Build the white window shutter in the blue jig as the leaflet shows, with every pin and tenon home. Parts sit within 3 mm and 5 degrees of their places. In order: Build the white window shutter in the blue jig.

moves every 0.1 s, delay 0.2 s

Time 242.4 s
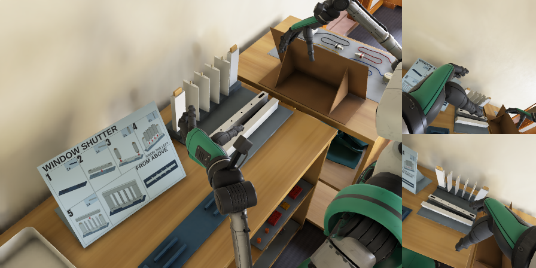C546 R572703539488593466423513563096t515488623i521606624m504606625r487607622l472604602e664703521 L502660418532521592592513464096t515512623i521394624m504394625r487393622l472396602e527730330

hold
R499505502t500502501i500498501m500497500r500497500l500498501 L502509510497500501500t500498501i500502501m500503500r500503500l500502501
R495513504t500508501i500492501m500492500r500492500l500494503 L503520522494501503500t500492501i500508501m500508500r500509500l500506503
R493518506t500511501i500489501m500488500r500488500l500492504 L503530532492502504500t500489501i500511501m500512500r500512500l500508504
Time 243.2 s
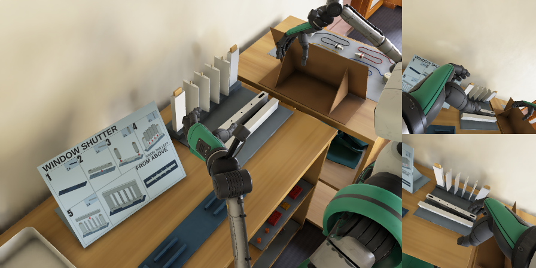C546 R569710542488593466423513563075t515501624i521592625m504592625r488592622l472596606e664706521 L503674432534534588590514459075t515498624i521409625m504408625r488408622l472404606e527729329

R491525507500499500500t500511500i500489500m500488500r500489500l500485502 L504537539490502505500t500494500i500507500r500507500
R491525507t500508500i500497500m500498500r500495500l500491500 L503537539490502505500t500491500m500502500r500504500l500508500
R491525508t500499500i500499500m500499500l500502499 L503537540490502504500t500501500i500502500m500502500r500502500l500501500
R491525508t500498500i500499500m500499500r500498500l500499500 L504537540490502504500t500497500i500504500m500504500r500503500l500504500
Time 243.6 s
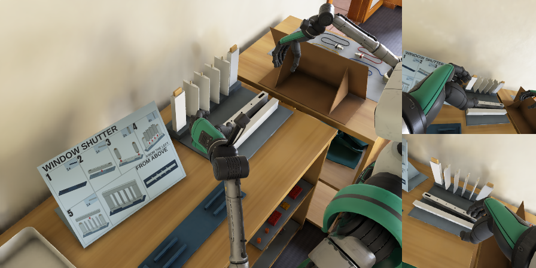C546 R565721545488593465423513562045t515517624i521577626m504577625r488578622l473580610e663709521 L506690448535548581588514454050t515486624i521421626m504421625r488421622l472416610e523726332

R491525507t501511498i500491499m500494499r500498500l500496500 L505537540490503504500t500491498i500506499m500504499l500504500
R491524507t500502500i500498500m500498500l500498500 L505537539490503505500t501477496i500512498m500506499
R491524508t500506500i500497500m500498500l500498500 L504537540490502505500t500499500i500501500m500501500
R490524508t499496501i500503501m500500501 L504538540490502505500t500508502i500496501m500499501
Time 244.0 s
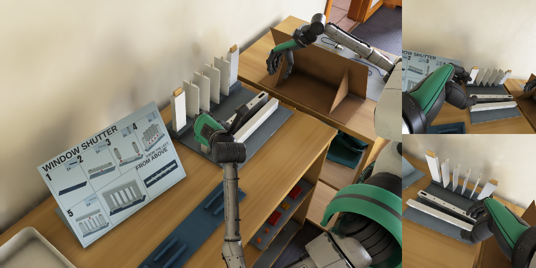C546 R562730548488593465423513562041t515519624i521574625m504576625r488576622l473579609e661712520 L507705462535559573585512449041t515481624i521425625m504424625r488423622l472421609e519728344

R491525508i500502500 L504538540491502504500
R490524507 L505538540491502504500
R490524507 L505538540490502504500
R490524507 L505537540490503505500
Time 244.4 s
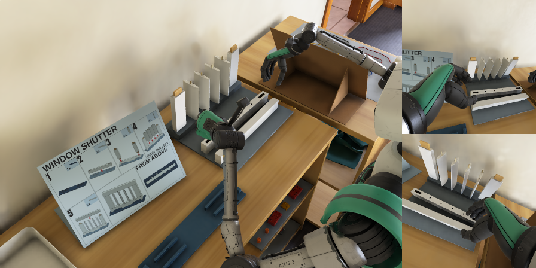C546 R557742552488593465423514562040t515520625i521575626m504574626r488575622l473577609e657716519 L509723480533572561582510444040t515480625i521425625m504425625r488424622l472422609e518732359

R491524508 L504538540490503505500
R491523508 L504538540490502505500
R492523507 L505537540491502505500
R492523507 L505537540491502505500
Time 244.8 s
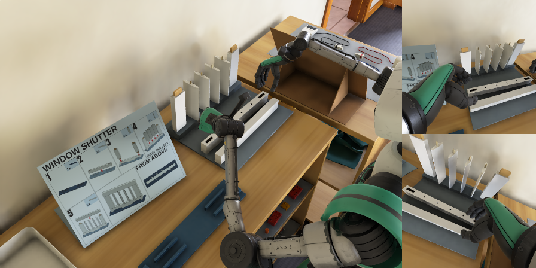C546 R553752555488593465423513563040t515519625i521575625m504574626r488575622l473577609e653720519 L511739496530582548579507439041t515481625i521425626m504425626r488424622l472422609e520733375

R492522507 L505538540491502504500
R493518506 L504536539491502504500
R494514504 L504534537491502504500
R494512504 L504529531492502504500
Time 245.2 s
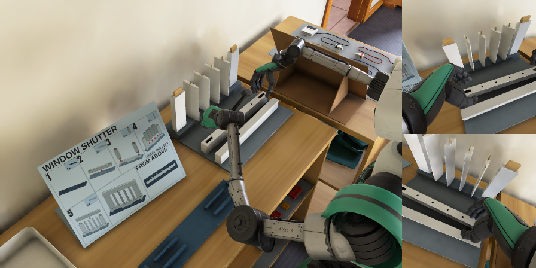C546 R550761558488593465423513563040t515519625i521575625m504574626r488575622l473577609e648723517 L513756512527589536576503435041t515481625i521425626m504425626r488424622l472422609e525732393

R495511504 L504522524494501504500
R497507502 L502511513
L501503505
hold
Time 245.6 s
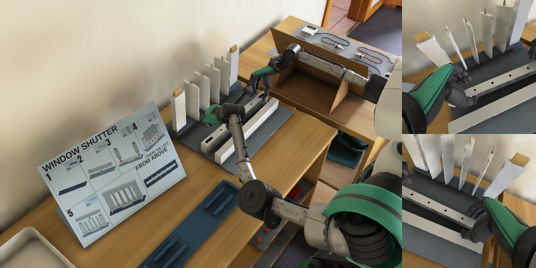C546 R547767560488593465423513563040t515519625i521575625m504574626r488575622l473577609e644724516 L515767524523594525574500433041t515481625i521425626m504425626r488424622l472422609e533727409

hold
R501500501500499500500
L500500500
R495496499 L495497499
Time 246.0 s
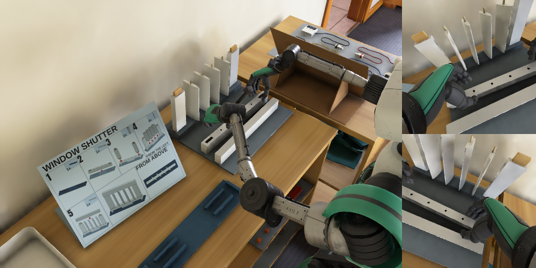C546 R547767559487593465423513563040t515519625i521575625m504574626r488575622l473577609e644724516 L515767524522594526575500434041t515481625i521425626m504425626r488424622l472422609e534727410

R486490496 L487491496
R485490495 L485490496
R491494497 L491494497
hold
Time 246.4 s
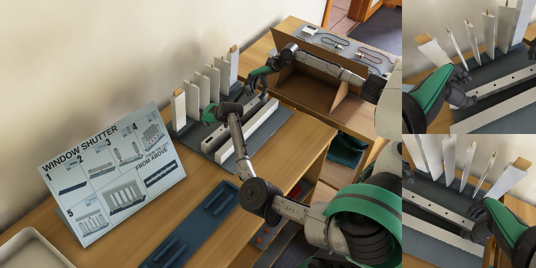C546 R544765559488593465423513562040t515519625i521575625m504574626r488575622l473577609e641724516 L512765523522594526575501434041t515481625i521425626m504425626r488424622l472422609e533726410

hold
hold
hold
R496510501500500502500 L506508503501501500500
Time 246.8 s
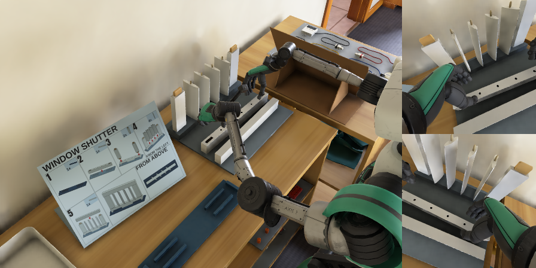C546 R543764559488593465423513562040t515519625i521575625m504574626r488575622l473577609e640723516 L510764523522594526575500434041t515481625i521425626m504425626r488424622l472422609e532725410

R494520502500500504500 L511516506501502500500
R495526501 L510524505e506505503
R499525501 L504525502
R500522500 L500524500
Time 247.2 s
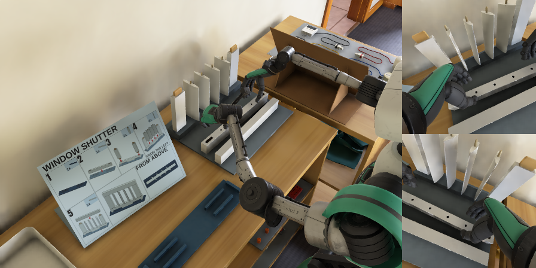C546 R541768559486593465422511562040t515519625i521575625m504574626r488575622l473577609e638725515 L512768524523594526574501433041t515481625i521425626m504425626r488424622l472422609e534726410

R500518500 L500520499
R500510499 L500512499
R501504500
hold
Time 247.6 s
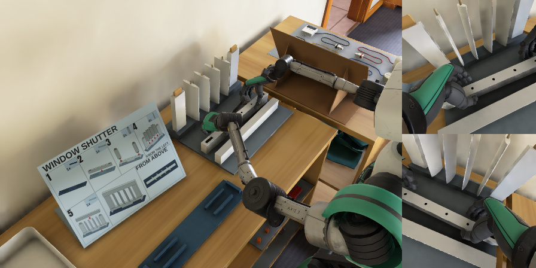C546 R541778559485592465423511562040t515519625i521575625m504574626r488575622l473577609e637728514 L513778525523594526574501432041t515481625i521425626m504425626r488424622l472422609e536728411

R500499500
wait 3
R499499499
hold
R500499499
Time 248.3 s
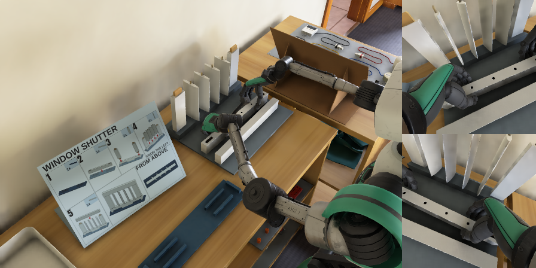C546 R541779559484592465423511562040t515519625i521575625m504574626r488575622l473577609e637728513 L513779525523594526574501432041t515481625i521425626m504425626r488424622l472422609e536729411

hold
hold
Rt500506500i500495500m500494500r500495500l500496500 Lt500494500i500505500m500505500r500505500l500505500
hold
Rt500505500i500495500m500494499r500495500l500496500 Lt500494500i500506500m500506500r500505500l500505500
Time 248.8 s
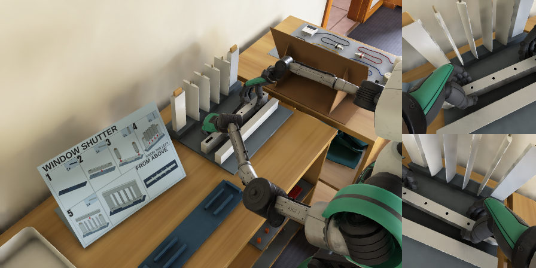C546 R541778559484592465423511562040t515519625i521575625m504574626r488575622l473577609e637728513 L513779525523594526574501432041t515481625i521425626m504425626r488424622l472422609e536729411

Rt500499500i500495500m500494500r500495500l500495500 Lt500495500i500506500m500506500r500505500l500505500
Rt500499500i500495500m500494500r500495500l500495500 Lt500495500i500506500m500506500r500505500l500505500
Ri500495500m500495500r500495500l500495500 Lt499500500i500506500m500506500r500505500l500505500
Ri500495500m500500499r500495500l500495500 Lt500493498i500504499m500502499r500507500l500507500
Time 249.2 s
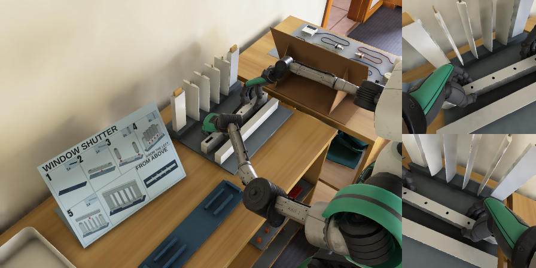C546 R541778559484592465423511562029t515524625i521569625m504567625r488569622l472572609e637728513 L513779525523594526574501432028t515475625i521432626m504432626r488430622l472429609e536729411

Ri500495500r500495500l500495500 L501500500t502478493i500510497m500505498
Ri500497500r500495500l500494500 Lt504465486i499515494m500507496r500504499
Rt501516497i500494498m500495499r500498499l500495500 Lt504462483i499517493m500508496r501506498l501503499
Rt503530491i499487495m500491498r500496498 Lt504462484i499518494m500509497r501507498l501504499
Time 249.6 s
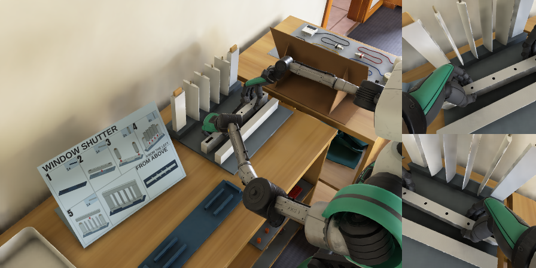C546 R541778559484592465423511562027t515522625i521563626m504565625r488563622l472565609e637728513 L513779525523594526574501432024t515474625i521435625m504435625r487436622l472436610e536729411

Rt504539484i499482492m500489496r501494498 Lm501510497
Rt504537485r501494498l501497499 Ll501503499
Rt504537485i499480492m501489496 Li500519493
L500500500
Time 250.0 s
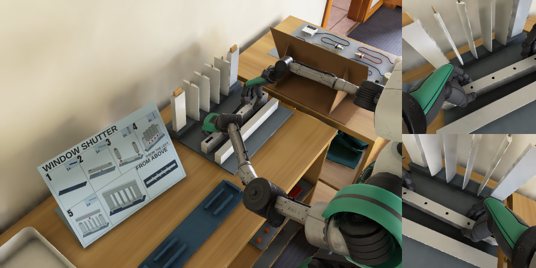C546 R541778559484592465422511562022t515525624i521562625m504563625r487562622l472561610e637728513 L514779525523594526573501432022t515472624i521435625m504435625r488435622l472436609e536729411

R500500500500501500500
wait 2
R500490500 L500489500
R500479499 L500478500
R498467496 L499467496
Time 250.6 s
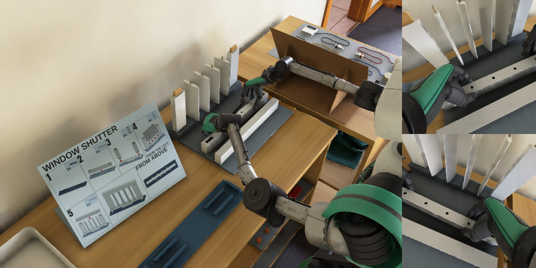C546 R541778559484592465422510562022t515525624i519562625m504562625r488562622l472560609e637728513 L514778525523594526573501432022t516472624i522436625m505435625r488436622l472436609e536729411

R497463490e506488507 L498464489500499499500
R494466480499501499500 L496466480499499498500
R492473471499500498500 L493472471
R489483461499500497500 L491482461499499498500e478505464
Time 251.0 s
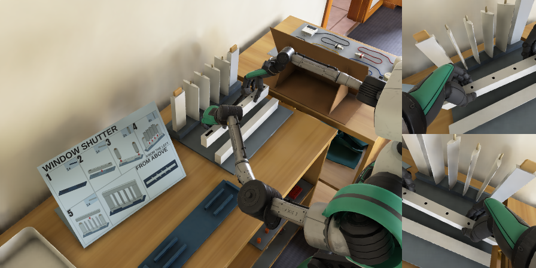C546 R540765557484592465422510562022t515525624i519562625m504562625r488562622l472560609e639725515 L513766522524594526574500432022t516472624i522436625m505435626r488436622l472436609e533727409

R487489454499500497500i501481493l500498500 L489488454499499497500
R486495450 L488494450
R486497450498500498500 L488496449499500498500
R486499450 L489498449498500498500
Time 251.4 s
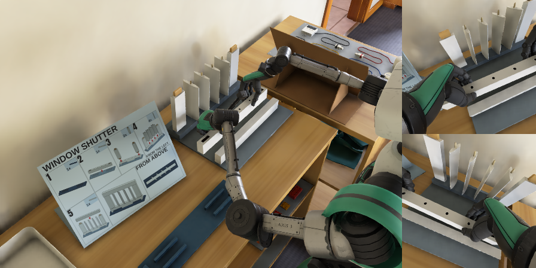C546 R536759543487592464422513562022t514525624i520562625m504562625r488562622l472561609e641724516 L509759508526593525574498433022t516472624i522436625m505435625r488436622l472436609e524729395

R486500450499500498500m500489495r500494498l500496499 L489499450498500498500m500509496r500507497l500502500
R486502450499500498500 L488501450499500498500
R485503450499501498500e486505494 L488502450499499497500
R485505450499501498500 L488504449
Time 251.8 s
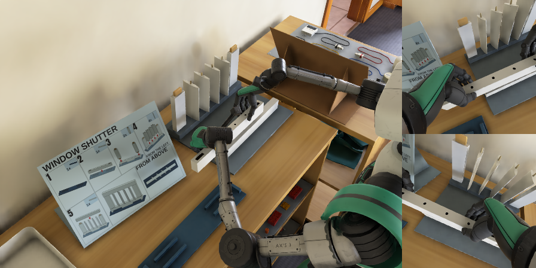C546 R530758520490592462422516561022t514525625i521561625m504562625r488562622l472561610e639727514 L503758485527593523574495433022t516472624i522436625m504436625r487436622l472436609e519732376

R485506451499500498500 L488506450498500498500e498493453
R485508451 L488507450498500498500
R485508451499500499500 L487507451
R485508451499501498500 L487507451499500498500
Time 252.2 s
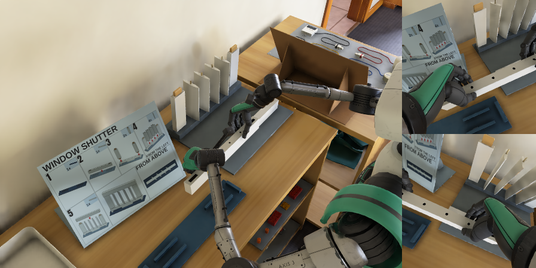C546 R525760501492591460422519560022t514524625i521561625m504562625r487562622l472561610e632730511 L498760467529593522575492434022t516472624i522436625m504436625r487436622l472436609e518731357

R485509451 L487509451499500498500
R484510452500500499500 L487510451499500498500
R484511452500500499500t506538485i499483494e476504482 L487510451499499498500
R484511452 L487509451499499498500
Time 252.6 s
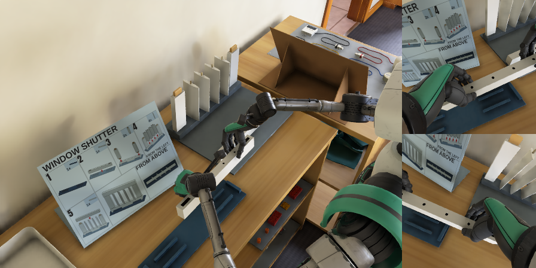C546 R518763479494591458423522559022t514524625i521561625m504562625r487562622l472561610e623734505 L492765444532593520575489434022t516472624i522435625m504436625r487436621l472437609e520726338

R485511453500501499500 L487509451499500498500
R485512453500501498500 L487510453499500498500
R485511456500501498500 L487509455
R487508462 L489507462499500499500
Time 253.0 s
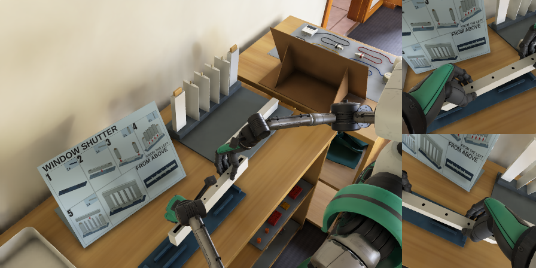C546 R512768459496590457422524558022t514524625i521561625m504562625r487562622l472561610e614736497 L486769424534592519575486435022t516472625i522435625m504436625r487437621l472437609e524716323

R491506471500501499500 L492506470
R495503484 L496503483
hold
R500500500
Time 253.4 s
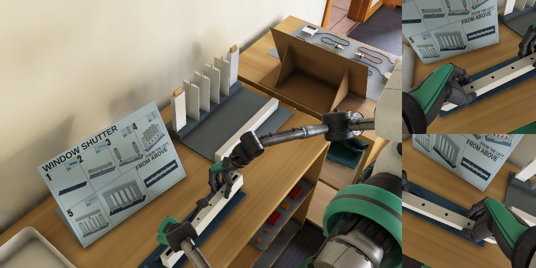C546 R508771444498590456423527558022t514524625i521561625m504562625r487562622l472561610e606737488 L482772409535592519575485435022t516472625i522435625m504436625r487437621l472437609e527706315

hold
R499499500 L499498500
R493495499501502501500t507538484l501495499 L493495500501501500500
R487492498502504501500 L486493499502502500500
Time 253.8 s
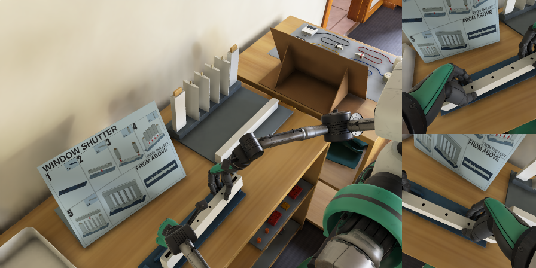C546 R507771444498590456423527558022t514524625i521561625m504562625r487562622l472561610e605738487 L481772409535592518575485435022t516472625i522435625m504436625r487437621l472437609e528704314

R484494497503505501500 L481496499502503501500
R484498496503504501500e487492491 L481500499502503501500t502464484r501505498l501502500
R490500498502503501500e491494495 L488501500
hold
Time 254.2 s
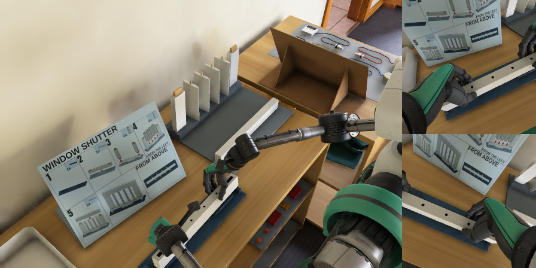C546 R502769443495591458424524561022t514524624i521560625m504562625r487562622l472561610e601736485 L475771408534592519573487432022t517472625i522435626m504436625r487437621l472437609e527707316

hold
hold
R500503499501502500500 L501503499500501501500
R500507499502502501500 L500507499501501501500
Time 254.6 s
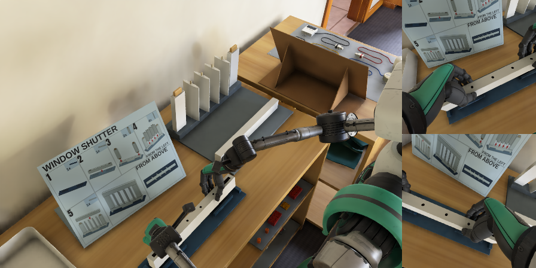C546 R501769442494591459425523562022t514524624i521560625m504562625r487562622l472561610e599734484 L473771409535592520572488432022t517472624i522435626m504435625r488436621l473437609e526710317

R500509499t508539485 L500509499
R501508500 L501508500
R502505502 L502505502
R502502503 L503503503t501464484i498520492l500502500
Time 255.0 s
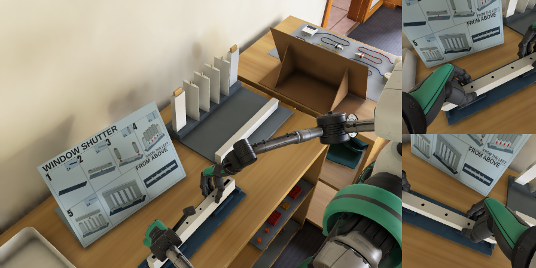C546 R500772442493591460425522562022t514524624i521560625m504562625r487562622l472561610e600735483 L473774408534592520571489431022t517472624i522435626m504435625r488436621l473438609e527711317

L502502501
R500500501501502499500 L501502500500500499500
R499500501 L500502500
R498500501502501500500 L499501500501500501500
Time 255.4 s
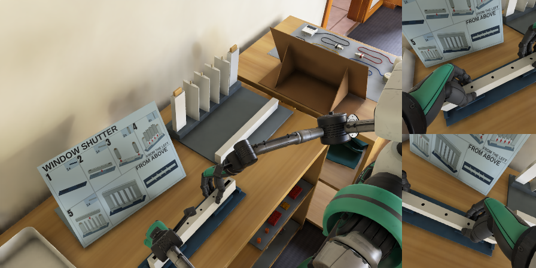C546 R501773442493591460425522562022t515524624i521560625m504562625r487562622l472561610e601736483 L473775409534592520571489431022t516472624i520435625m504435625r488436621l472438610e527712318

R500500499506501505500 L501500499505500506500
R503501497509501510500 L504501497509500511500
R504504497507501509500 L504503496507500509500
R502507498 L502506498
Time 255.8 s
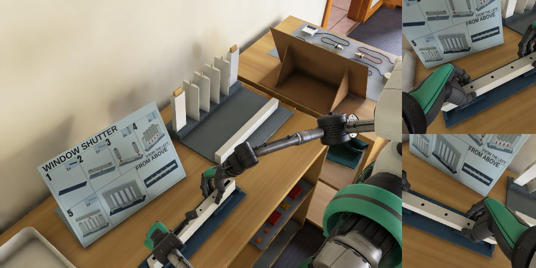C546 R501774442492592463425518563022t515523624i521560625m504561625r487562622l472561610e601736483 L473776409532592523571493430022t516472624i520435625m504435625r488436621l472438610e527711317

R500509500501502501500 L500508500
R500508500 L500508500
R500505500
hold
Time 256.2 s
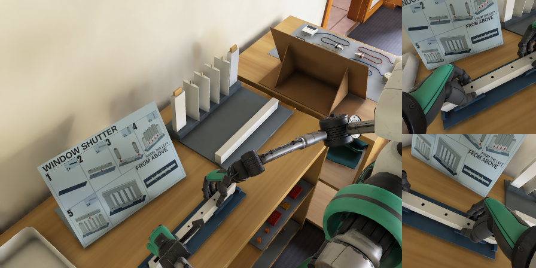C546 R501776442484593468424508564022t515524624i521560625m504561625r487562622l472561610e603739484 L474779408525593529571503430022t516472624i520435625m504435625r488437621l472438610e529708314

R500501501
Lt500464485i500520493r501504499
Rt505530491i499488495m500492497r500496498l500496499 Lt500472490i500515495m500507498r501503499
Rt502511498i500496499m500497499r500499500l500499500 Lt500490498i500505499m500502500r500501500l500501500
Rt500499500i500501500m500501500r500501500l500501500 Lt500501500i500499500m500499500r499500500l500499500
Ri500502500m500502500r500502500l500502500 Lt500501500i500499500r500499500l500498500
Rt500499500i500502500m500502500r500502500l500502500 Lt500501500i500498500m500498500r500498500l500498500
